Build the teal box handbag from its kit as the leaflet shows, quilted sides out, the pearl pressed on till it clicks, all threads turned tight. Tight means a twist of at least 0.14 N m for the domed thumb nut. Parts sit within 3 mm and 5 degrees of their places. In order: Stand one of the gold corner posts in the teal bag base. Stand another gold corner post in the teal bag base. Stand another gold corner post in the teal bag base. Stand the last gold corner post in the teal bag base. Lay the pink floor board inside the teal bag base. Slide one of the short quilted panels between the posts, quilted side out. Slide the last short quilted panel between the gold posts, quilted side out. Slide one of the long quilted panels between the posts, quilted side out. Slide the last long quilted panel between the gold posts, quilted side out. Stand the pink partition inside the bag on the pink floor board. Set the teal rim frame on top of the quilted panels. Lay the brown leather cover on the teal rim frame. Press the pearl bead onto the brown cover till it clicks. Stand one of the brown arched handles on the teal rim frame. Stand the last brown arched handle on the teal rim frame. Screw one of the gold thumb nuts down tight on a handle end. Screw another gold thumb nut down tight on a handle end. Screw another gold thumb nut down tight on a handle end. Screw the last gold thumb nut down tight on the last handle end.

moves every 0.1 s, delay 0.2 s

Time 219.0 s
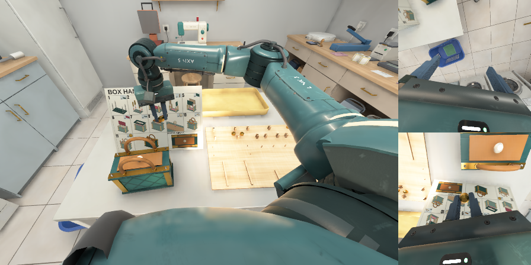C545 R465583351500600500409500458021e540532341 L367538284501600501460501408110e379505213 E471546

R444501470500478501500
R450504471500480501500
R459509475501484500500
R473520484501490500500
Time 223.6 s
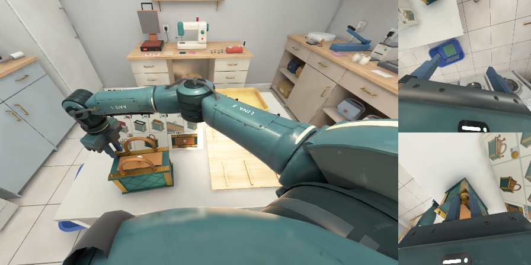C545 R427606330500600500535500594021e502545324 L367538284501600500460501408110e379505213 E471546

R499501500500561500500
R499501500500560500500
R499501500500560501500
R499501501500561501500
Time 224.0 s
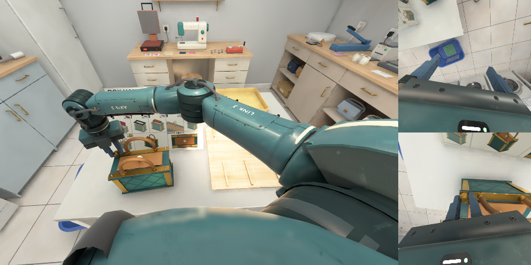C545 R427606330500600499595500533021e502546324 L367538284501600500460501408110e379505213 E471546

R499501501500561500500
R500501501500560500500
R500501500501558501500
R500501500501549501500
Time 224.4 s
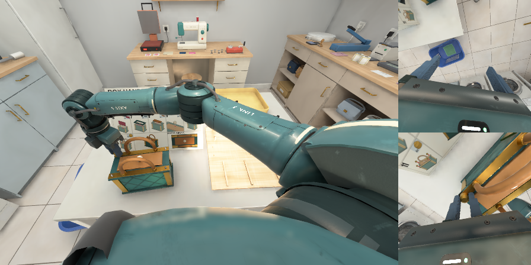C545 R427606330500600500585500448021e502546324 L367538284501600501460501408110e379505213 E471546

R500501500500536500500
R500501500500519500500e500505499
hold
R500501500500501500500
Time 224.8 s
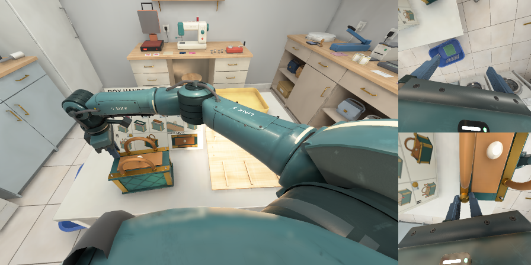C545 R427606330500600500538500408021e502547324 L367538284501600500460501408110e379505213 E471546

hold
hold
R500501500500500500510
R500501500500500500506
hold
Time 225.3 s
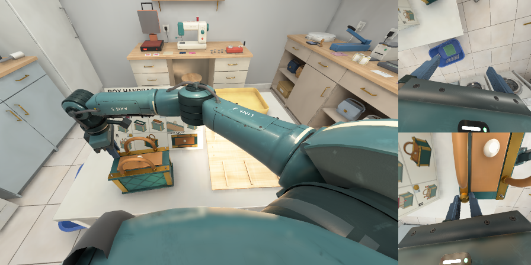C545 R420613329500600500537500407021e496555324 L361545283501600501461501408110e374512212 E471546

hold
R500500500500497500500
R500500500500487500500
R500499500500475500500
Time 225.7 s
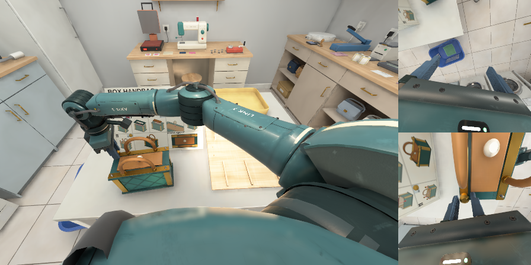C545 R420614329500600500536500407027e496555324 L361545283501600500461501408110e374512212 E471546

R500499501500459500500
R500499500500446500500
R500500500500440499500
R500500500500439499500
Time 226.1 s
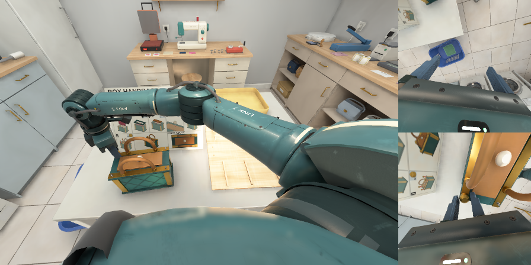C545 R420613329499600500567500426027e496554324 L361545283501600500461501408110e374512212 E471546

R500500500500439500500
R500499500500439500500
R500500500500439499500
R500500500500439499500
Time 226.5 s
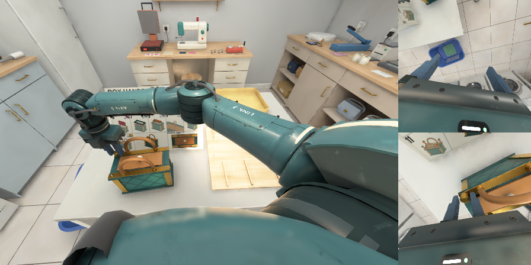C545 R420613329500600500600500504027e496553324 L361545283501600500461501408110e374512212 E471546

R500500500500439500500
R500500500500439500500
R500500500500439500500
R500500500500439499500
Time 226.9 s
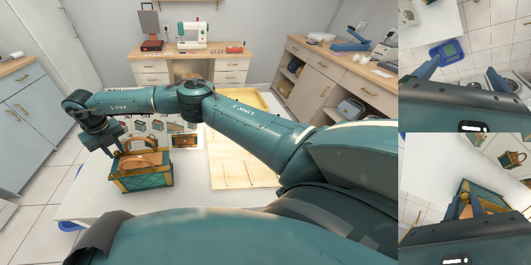C545 R421613329500600500568500573027e495552324 L361545283501600500461501408110e374512212 E471546

R500500501500439499500
R500500500500439499500
R500499500500439500500
R500499500499439500500
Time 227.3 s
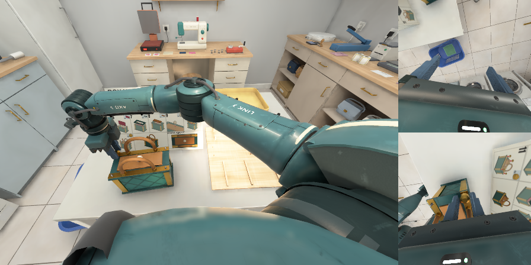C545 R421613329500600500475500597027e495552324 L361545283501600500461501408110e374512212 E471546

R500500501500440499500
R500500500500440499500
R500500500500439500500
R500500500500439500500
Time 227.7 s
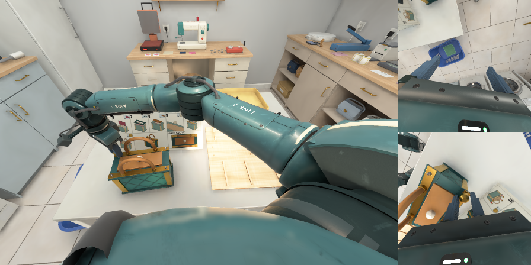C545 R421613330500600500409500542027e495551324 L361545283501600500461501408110e374512212 E471546

R500500500500439499500
R500500499500441499500
R500500500500451499500
R500500501500465500473
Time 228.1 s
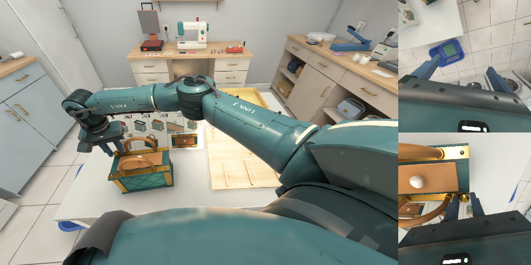C545 R420613330500600500410500456027e495550324 L361545283501600500461501408110e374512212 E471546

R500500500500481500500
R500500500500493500500
hold
R500500500500502500500
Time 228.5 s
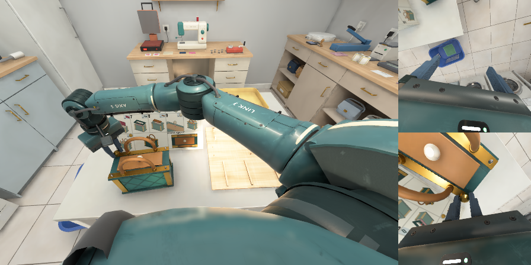C545 R420613330499600500446500416021e495550325 L361545283501600500461501408110e374512212 E471546

R500500500500513500500
R500500500500526500500
R500500500500542500500
R500500500500554500500
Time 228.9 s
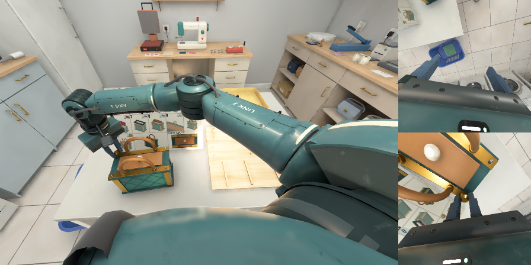C545 R420613330499600500441500419019e495550324 L361545283501600500461501408110e374512212 E471546

R500500499500559501500
R500500499500561501500
R500500499500561501500
R500500499500561501500
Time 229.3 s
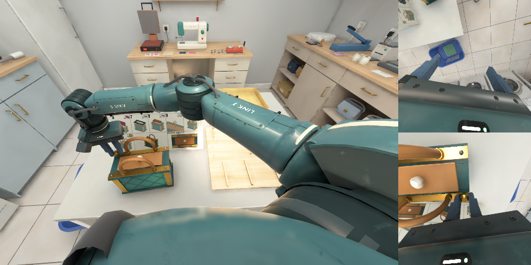C545 R421613330500600500402500478019e495550324 L361545283501600500461501408110e374512212 E471546

R500500500500561501500
R499500500500561501500
R499500500500561501500
R499500500500561501500
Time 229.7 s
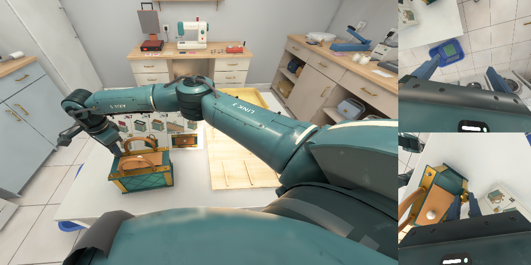C545 R421613329500600500422500562019e495551324 L361545283501600500461501408110e374512212 E471546

R499501500501561501500e501505500
R499501500501561501500
R499501500501561501500
R499501500500561501500
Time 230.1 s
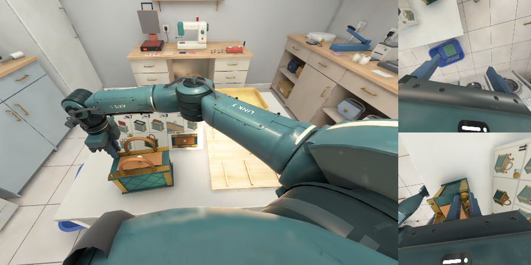C545 R421613329501600499499501600019e495552324 L361545283501600500461501408110e374512212 E471546

R499501500500561501500
R499501501500561501500
R499501501500561501500
R499501501501561501500
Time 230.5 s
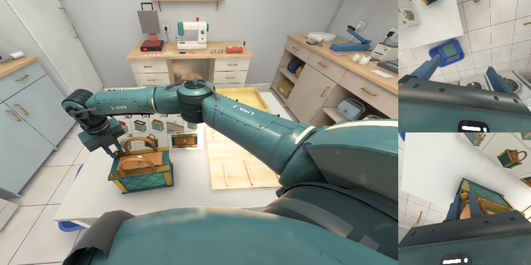C545 R421613329500600499577500564019e495553324 L361545283501600500461501408110e374512212 E471546

R499501501501561501500
R500501501500561501500
R500501501500561501500
R500501501500559501500
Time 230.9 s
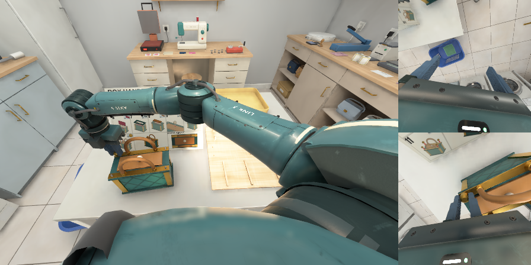C545 R420613329500600500598500481019e495553324 L361545283501600500461501408110e374512212 E471546

R500501501500549500500
R500501501500536500500
R500501500500520500500
hold
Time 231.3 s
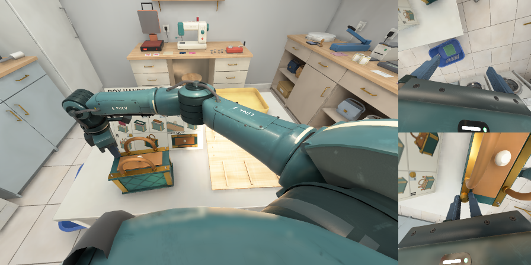C545 R420613329500600500553500415019e496554324 L361545283501600501461501408110e374512212 E471546

hold
hold
R500501500500500500510
R500501500500500500508
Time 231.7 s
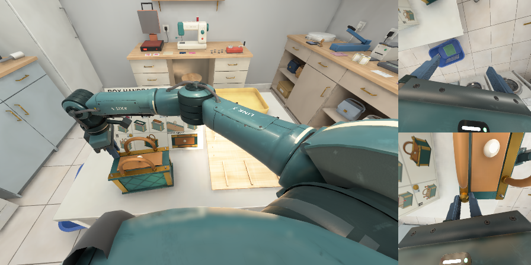C545 R420613329500600500537500407019e496554324 L361545283501600501461501408110e374512212 E471546

hold
hold
R500499500500493500500
R500499500500481500500
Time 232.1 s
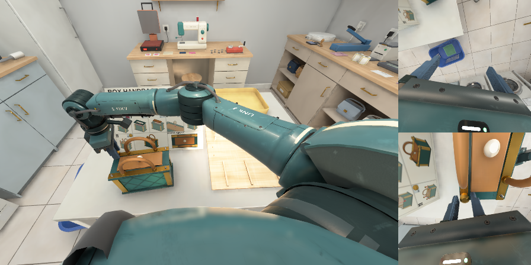C545 R420614329500600500537500407027e496554324 L361545283501600500461501408110e374512212 E471546

R500500500500466500500
R500500500500452500500
R500500501500443500500
R500500501500439500500
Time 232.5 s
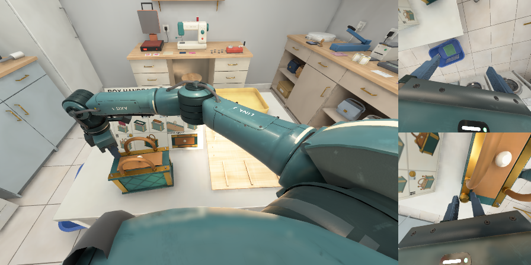C545 R421614329500600499567500426027e496554324 L361545283501600500461501408110e374512212 E471546

R500500500500439500500
R500499500500439500500
R500499500500439500500
R500500500501439500500
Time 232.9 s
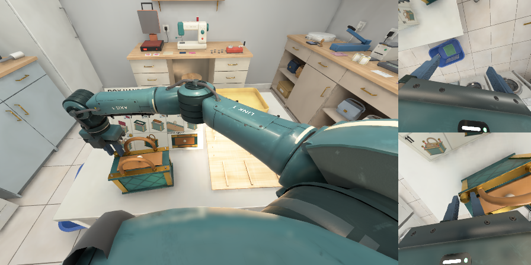C545 R420613329500600499600500504027e496553324 L361545283501600500461501408110e374512212 E471546

R500500500500439500500
R500500500500440499500
R500500500500439499500
R500500500500439500500
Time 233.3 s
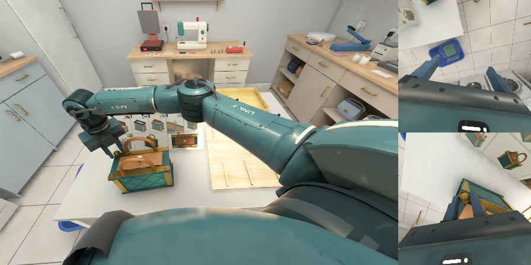C545 R421613330500600499560501580027e496552324 L361545283501600500461501408110e374512212 E471546

R500500500500439500500
R500500500500439500500
R500500500500439499500
R500500500500439499500
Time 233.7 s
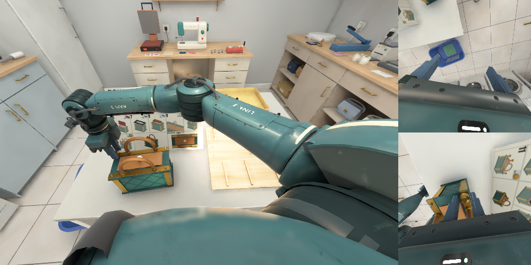C545 R421613329500600500475500597027e495552324 L361545283501600500461501408110e374512212 E471546

R500499500500439500500
R500499500500439500500
R500500500500439499500
R500501500500439499500
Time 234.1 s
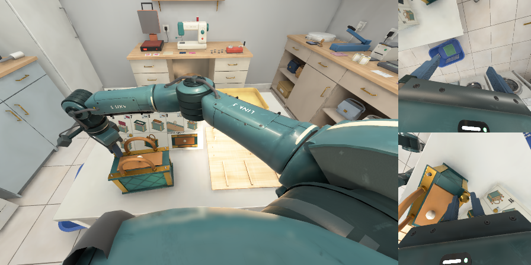C545 R421613330500600500409500542027e495551324 L361545283501600500461501408110e374512212 E471546

R500500500500439499500
R500500500500439499500
R500500500499446500500
R500500500499458500500
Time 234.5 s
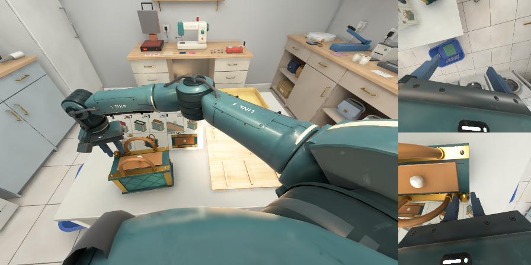C545 R421613330500600501410500456027e495550324 L361545283501600500461501408110e374512212 E471546

R500500500500473500473
hold
R500500500500497500500
hold
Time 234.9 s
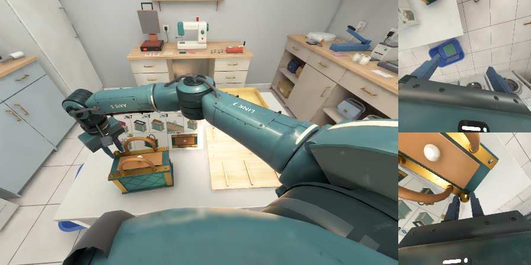C545 R420613329499600500446500416021e495550324 L361545283501600500461501408110e374512212 E471546

R500500500500507500500
R500500500500519500500
R500500500500534500500
R500500500500548500500
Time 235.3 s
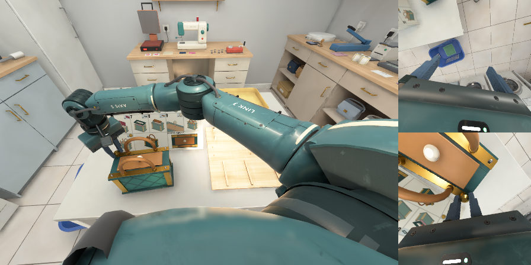C545 R421613329499600500440500420020e495550325 L361545283501600500461501408110e374512212 E471546

R500500500500557500500
R500500500500561500500
R500500500500561500500
R500500500500561501500
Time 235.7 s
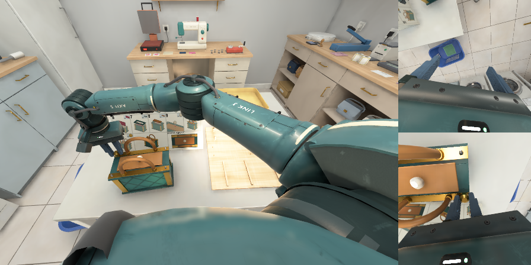C545 R421613329500600500402500479020e495550324 L361545283501600500461501408110e374512212 E471546

R500500500501561501500
R500500500501561500500
R500500500500561500500e500505499
R499500500500561501500
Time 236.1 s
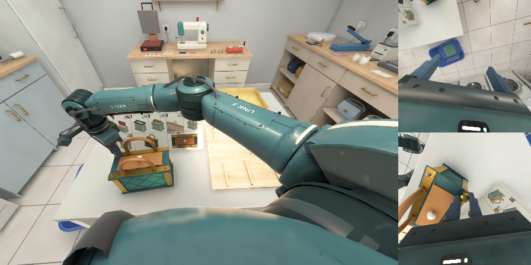C545 R421613329500600500422500562020e495551324 L361545283501600500461501408110e374512212 E471546

R499500500500561501500
R499500500501561501500
R499500500501561501500
R500500500500561501500
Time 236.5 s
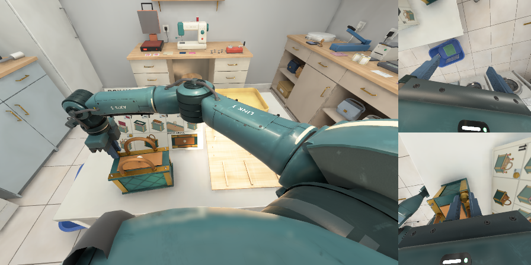C545 R427607330500600499500501600020e502545324 L367538284501600500460501408110e379505213 E471546

R500500500500561501500
R500500500500561500500
R500500500500561500500
R500500500500561500500
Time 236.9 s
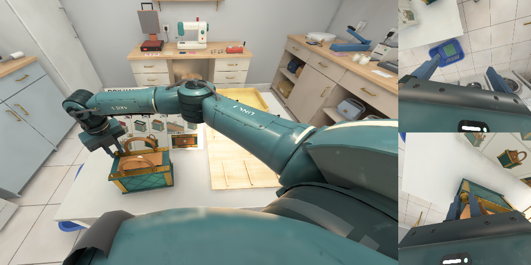C545 R427607330500600500578500563020e502546324 L367538284501600500460501408110e379505213 E471546

R500500500500561501500
R500500500500561501500
R500500500500561501500
R499500500500561500500
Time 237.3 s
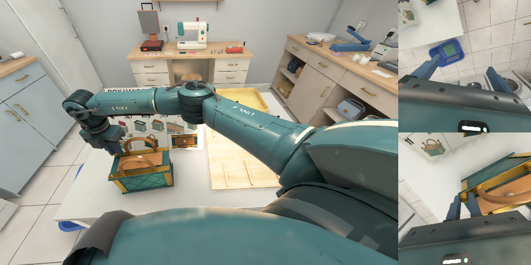C545 R427607330500600500598500479020e502547324 L367538284501600500460501408110e379505213 E471546

R499500500500555500500
R499500500500543501500
R499500500500527501500
R499500500500512501500
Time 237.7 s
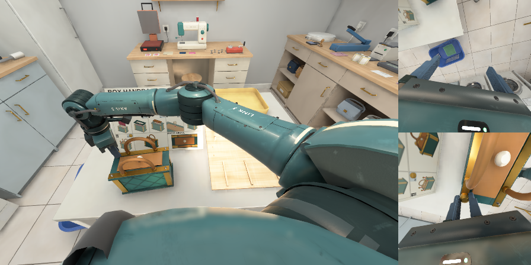C545 R427607330500600500551500414020e502547324 L367538284501600500460501408110e379505213 E471546

hold
hold
R499500500500500500510
R499500500500500500508
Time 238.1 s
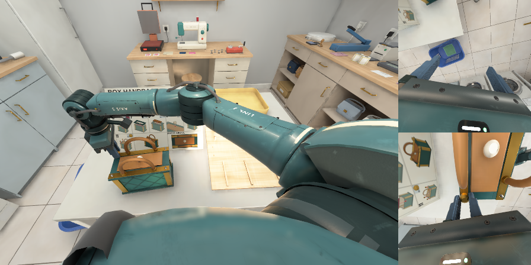C545 R427607330500600500536500407020e502548324 L367538284501600500460501408110e379505213 E471546

hold
hold
R501500500500498500500
R500501500500487500500
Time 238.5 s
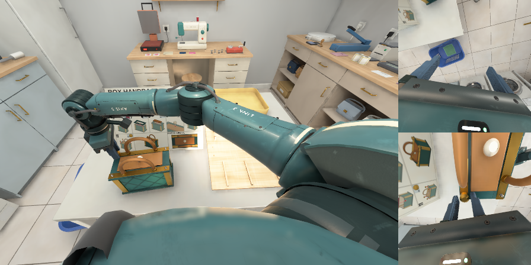C545 R427607330500600500535500406028e502548324 L367538284501600500460501408110e379505213 E471546

R500501500500474500500
R500500500500458500500
R500499500500446500500
R500500500500441500500
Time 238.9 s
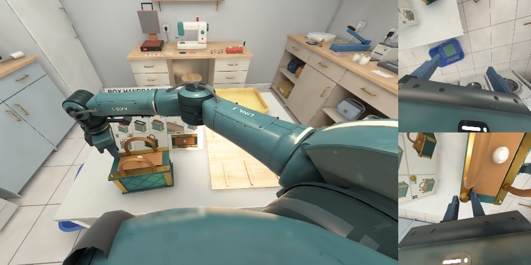C545 R427607330500600500559500419028e502547324 L367538284501600500460501408110e379505213 E471546

R500500500500440500500
R500500500500439499500
R500499501500439499500
R500500500500439500500
